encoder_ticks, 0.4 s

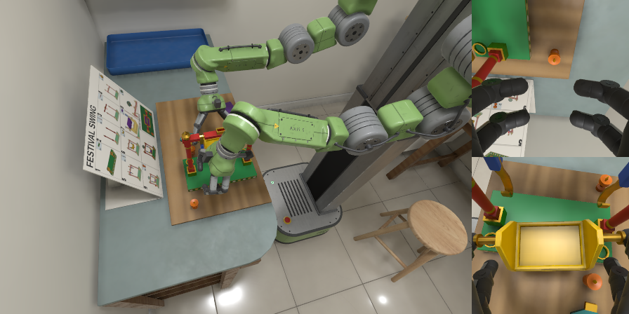R joints 2 -4 62 31 75 -111 25, 538 -59 131, 0 62 -78, 99 11 9, 126, tips 18 -80 143, 18 80 144, -18 70 148, -18 -71 148. L joints -7 -8 66 49 33 -106 -48, 606 132 188, 34 -4 -94, -2 100 -5, 42, tips 18 29 131, 18 -29 131, -18 -29 131, -18 29 131. Torso joints 807. Base. Camera 658 455 813, -21 -51 -84, -96 26 8
2074,2004,2755,2403,2896,787,2336,126,18,-80,143,18,80,144,-18,70,148,-18,-71,148,1966,1960,2802,2603,2424,845,1504,42,18,29,131,18,-29,131,-18,-29,131,-18,29,131,807,0,0,2048

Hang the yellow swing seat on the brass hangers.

2078,2009,2754,2372,2937,809,2402,126,18,-74,146,18,70,148,-18,68,149,-18,-70,148,1965,1960,2802,2604,2424,845,1504,43,18,29,131,18,-29,131,-18,-29,131,-18,29,130,807,0,0,2048
